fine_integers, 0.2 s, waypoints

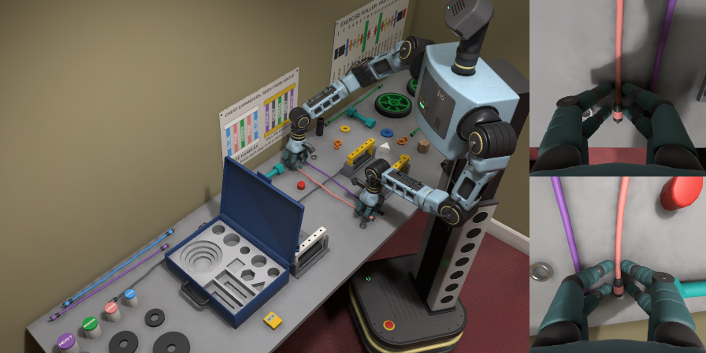R 433 -372 17, 7 8 -99, 85 51 10, 7, tips 19 -12 131, 19 11 131, -19 19 131, -19 -16 130. L 242 -51 16, 3 -4 -100, -84 -55 0, 13, tips 19 13 132, 19 -16 131, -19 -16 131, -19 16 131. Base. Camera 889 1168 1447, -15 -71 -68, -98 21 0
43276,-37176,1655,15390,27141,1679,733,1871,-1231,13111,1857,1122,13111,-1857,1865,13132,-1857,-1632,13026,24182,-5129,1597,27475,-14841,636,1276,1872,1340,13156,1857,-1556,13112,-1857,-1638,13131,-1857,1584,13110,0,0,0

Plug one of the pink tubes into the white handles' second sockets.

43273,-37225,1467,15390,27163,1727,0,1871,-714,13108,1857,607,13109,-1857,1867,13151,-1857,-1794,13145,24156,-5145,1456,27453,-14834,638,255,1872,728,13156,1857,-1050,13113,-1857,-1080,13133,-1857,1077,13110,-1,-5,2
